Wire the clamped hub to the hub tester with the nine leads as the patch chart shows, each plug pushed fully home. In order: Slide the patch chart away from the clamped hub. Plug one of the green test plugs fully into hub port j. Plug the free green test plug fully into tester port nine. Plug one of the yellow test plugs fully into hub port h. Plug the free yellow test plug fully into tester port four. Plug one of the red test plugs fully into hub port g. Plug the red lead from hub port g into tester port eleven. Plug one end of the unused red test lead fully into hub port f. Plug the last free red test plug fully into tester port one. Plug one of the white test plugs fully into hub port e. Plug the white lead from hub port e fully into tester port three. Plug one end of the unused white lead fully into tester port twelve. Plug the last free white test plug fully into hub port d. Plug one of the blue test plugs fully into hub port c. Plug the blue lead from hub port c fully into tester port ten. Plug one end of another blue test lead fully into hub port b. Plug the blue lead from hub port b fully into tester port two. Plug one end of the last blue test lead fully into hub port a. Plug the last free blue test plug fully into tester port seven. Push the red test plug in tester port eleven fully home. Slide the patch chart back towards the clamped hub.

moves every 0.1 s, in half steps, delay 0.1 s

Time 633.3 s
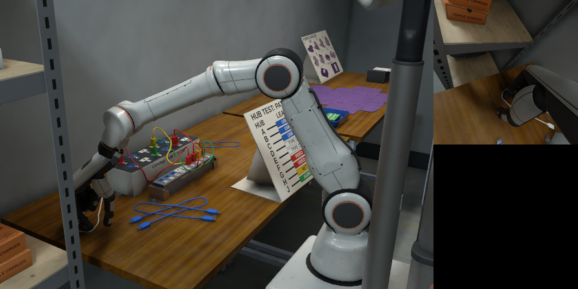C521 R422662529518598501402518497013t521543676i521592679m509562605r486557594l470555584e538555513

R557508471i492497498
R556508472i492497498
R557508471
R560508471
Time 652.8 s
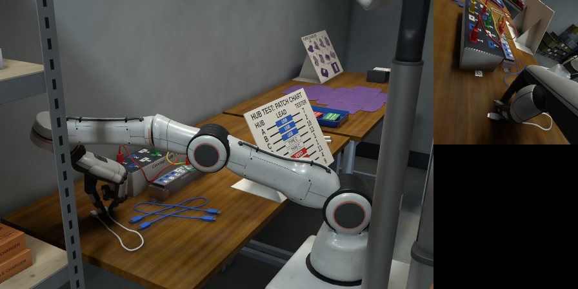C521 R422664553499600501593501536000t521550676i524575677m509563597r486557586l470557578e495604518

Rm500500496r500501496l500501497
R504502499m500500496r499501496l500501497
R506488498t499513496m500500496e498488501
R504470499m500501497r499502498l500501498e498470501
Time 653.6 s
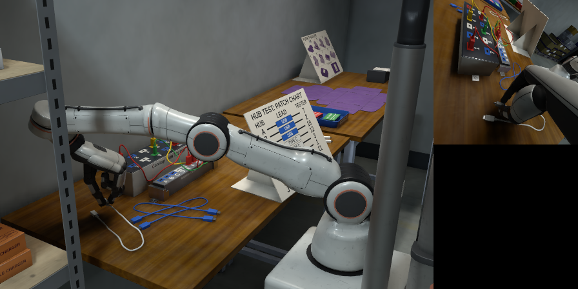C521 R422653553499600501593501536000t519550676i524575676m509564590r486559580l469559572e496593518

R503462501e498462501
R503474501e498470501
Re498488501
hold
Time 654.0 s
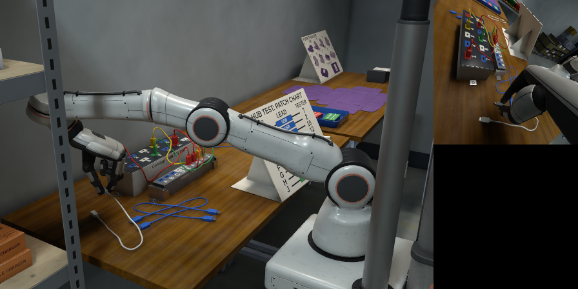C521 R422647553499600501593500536000t518550676i524574676m509564589r486561580l469559572e495587518

R506498501
hold
hold
hold
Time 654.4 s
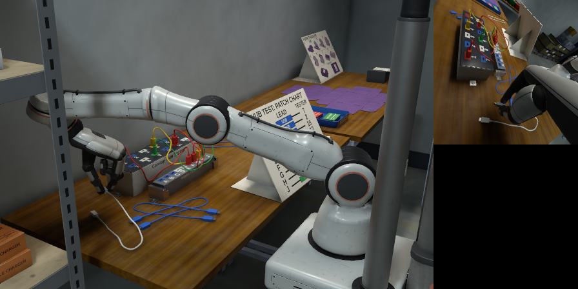C521 R422647553499600501593500536000t518550676i524574676m509564589r486561580l469559572e495586518

R504490499503490498500
R503482498508482497500
R502476496511478498500
R503478498511478498500t500513496
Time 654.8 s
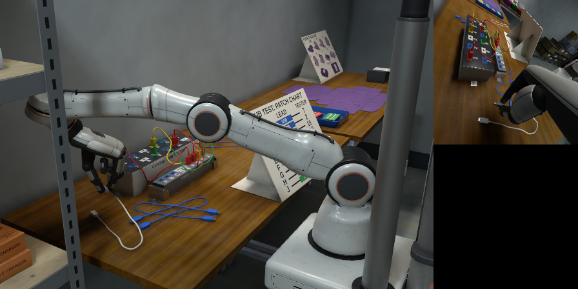C521 R422645553501600504590498544000t518550676i524574676m509564589r486561580l469559572e497581515

R503478498511478498500
R503480498511480498500
R503486498507488500500
R504494499503496501500
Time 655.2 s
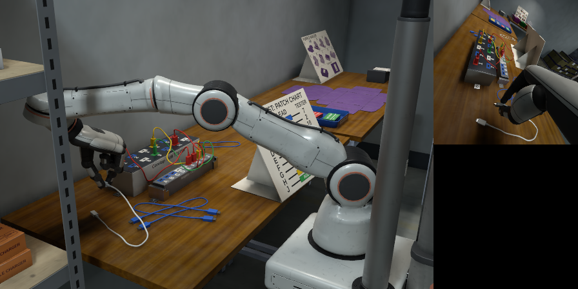C521 R422641553502599512582492557000t517550676i524574676m509564589r486561580l469559572e500574512

R504498502
hold
hold
hold
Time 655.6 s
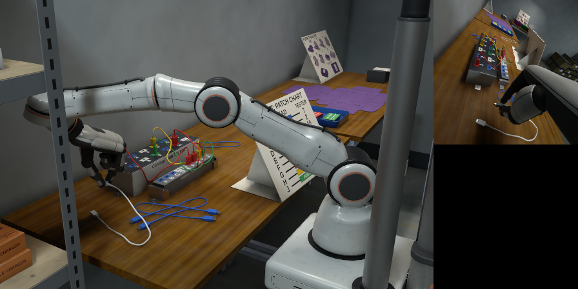C521 R422641553501599512581492557000t517550676i524574676m509564589r486561580l469559572e500574512

R504496502
hold
R506496501
hold
hold
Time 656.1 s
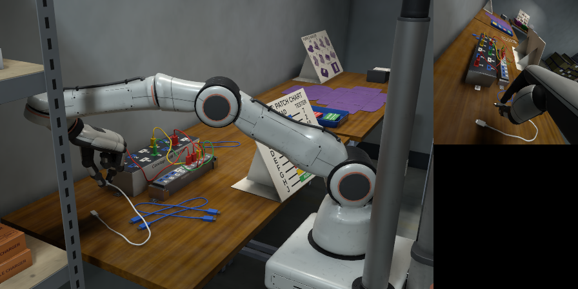C521 R422640553501599512582492557000t517550676i524574676m509564589r486561580l469559572e500573512

hold
R503484505500496500500t501514496i503485494
R509468513499490498500
R518466534495474496500t500515496
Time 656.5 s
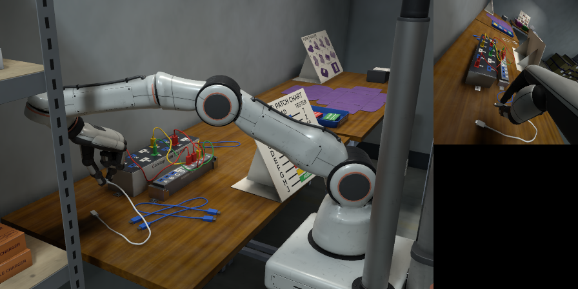C521 R423637554501599512579492560000t517549676i525573676m509564589r486561580l469559572e502571512

R524472554489456495500
R526480562489444495500t501516495
R522486560489436495500
R516492552491432494500
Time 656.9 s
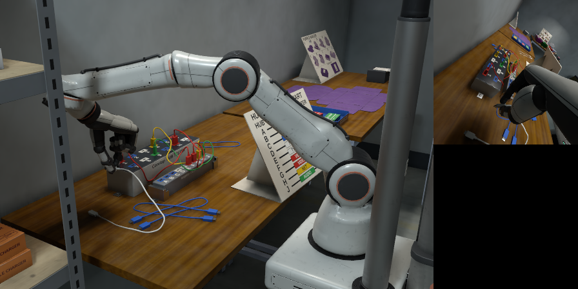C521 R427634566503600505549494587000t516550676i525573676m509564589r486561580l469559572e514555515

R510494546494432495500t503516496i501485494
R507498539497432495500
R504500534499432496500
R501502526499432496500
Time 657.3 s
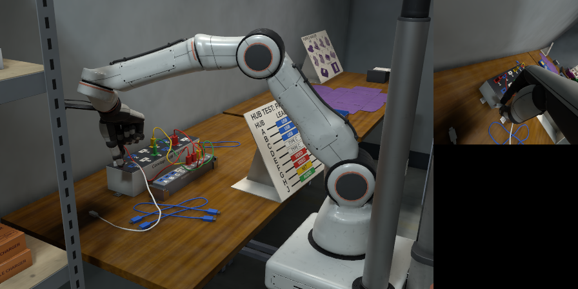C521 R429634575507600503500497600000t516549677i524573676m509564589r486561580l469559572e527544516

R499504520499432496500
R500504514501432497500
R502504511501432497500
R503504508501432497500
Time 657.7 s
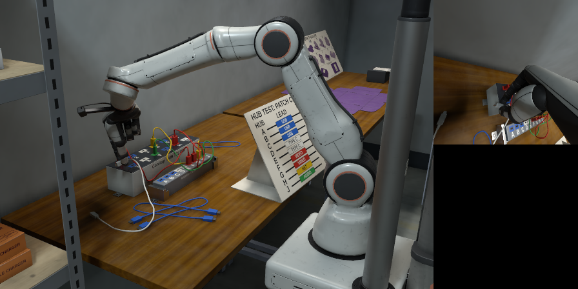C521 R428635578510599507450499587000t516549677i524573676m509564589r486561580l469559572e536539517

R503508505502436499500
R505516504502452499500
R504522502500472500500
R503518501
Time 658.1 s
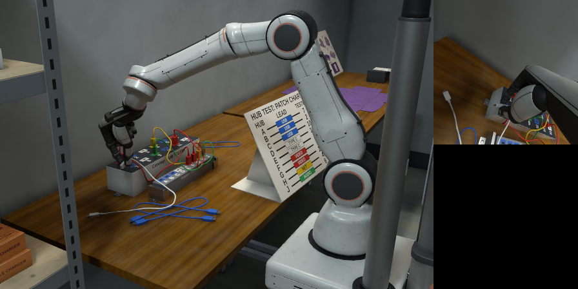C521 R428639579509599512423500563000t516549677i524573676m509564589r486561580l469559572e541537519

R503506501499496503500
hold
hold
hold
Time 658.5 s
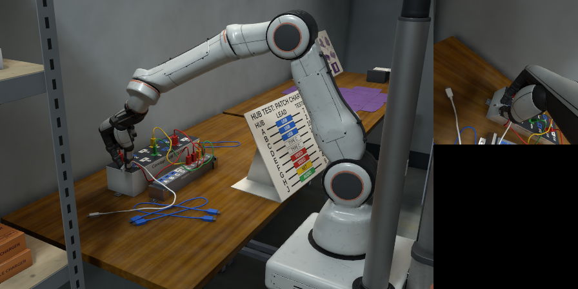C521 R428640579508599512421499562000t516549677i524573676m509564589r486561580l469559572e541537519

hold
hold
R502498499
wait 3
R502508499501504502500
R502516499501506504500
R503522501501506504500
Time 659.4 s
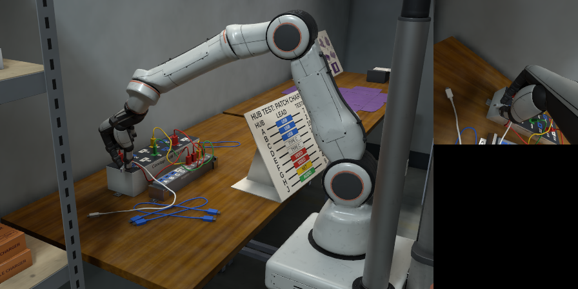C521 R428641579507599512423498563000t516549677i524573676m509564589r486561580l469559572e541537519

R504520502499504506500
R503518501498502504500
R505524504495502503500t505517495
R505530504492500503500
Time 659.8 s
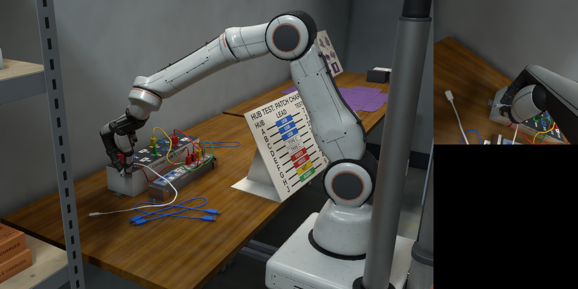C521 R428643579504599511424496565000t514550676i524572676m509564589r486561580l469559572e540537519

R507536507492500503500t510519494i502490496
R507542507491500504500
R508548509489500505500
R507554510490498507500
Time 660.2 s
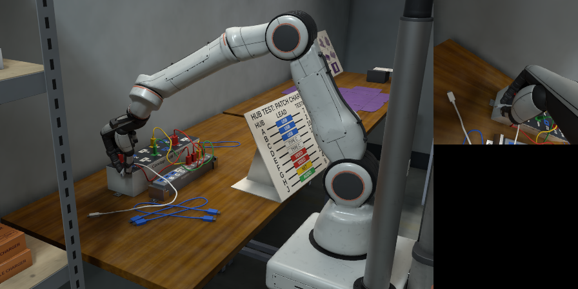C521 R428643578503600506425499566000t512551675i524572676m509564589r486561580l469559572e540537521

R506558508490498507500
R502558503
R499558498
R496556491
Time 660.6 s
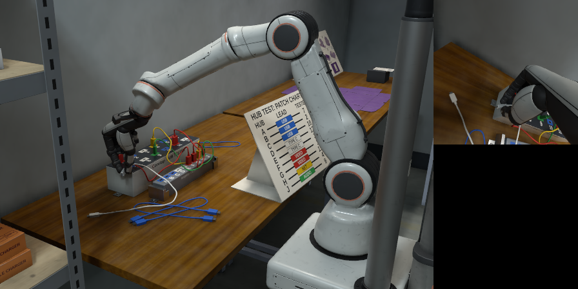C521 R428644578502600501425500566000t511551675i524572676m509564589r486561580l469559572e540537521

R495550489
R495524493
R498456497t509516496
R503420498
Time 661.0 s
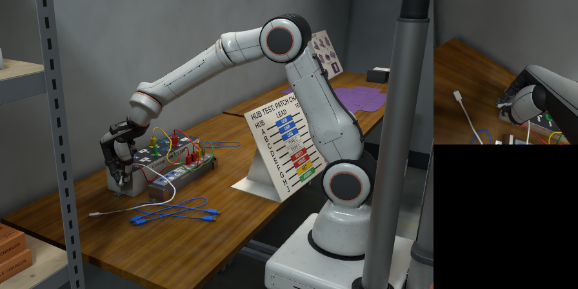C521 R426648577501600501424500566000t514552675i524574677m509564589r486561580l469559572e540538521

R504402499
R511386505500500500500t507516496
R517380510502500499500
R523380516503500498500
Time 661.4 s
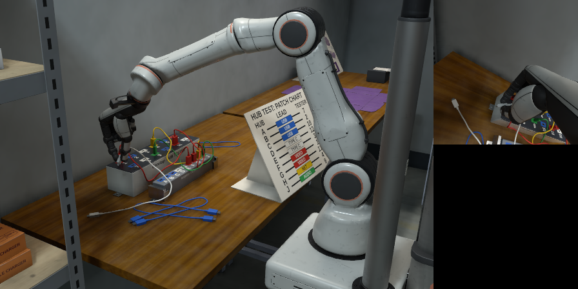C521 R427626577500600501425499566000t513552675i524574677m509564589r486561580l469559572e548533518

R531392520505502497500t506516496i502487495
R552428537508504494500
R575464557513508491500
R592488571515510490500
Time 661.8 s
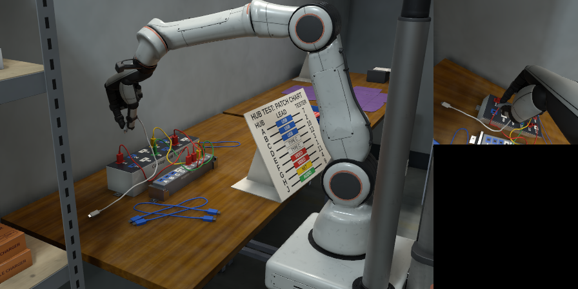C521 R436607584502600507426497567000t513553676i525574677m509564589r486561580l469559572e556531515

R598496573517510489500t505515495
R601500574518510488500
R597508572521512488500
R577536556524510486500
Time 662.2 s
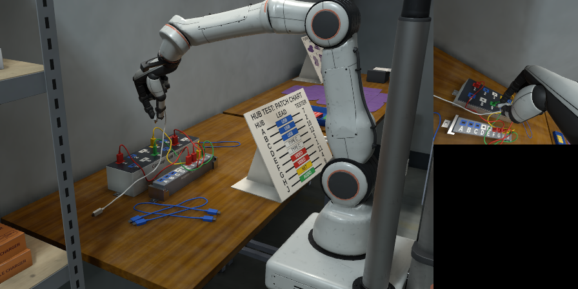C521 R458606601510598519431493572000t512553675i525574677m509564589r486561580l469559572e565529513

R553568539528506481500
R532592522531502479500
R518604509531500479500
R512606504528500481500
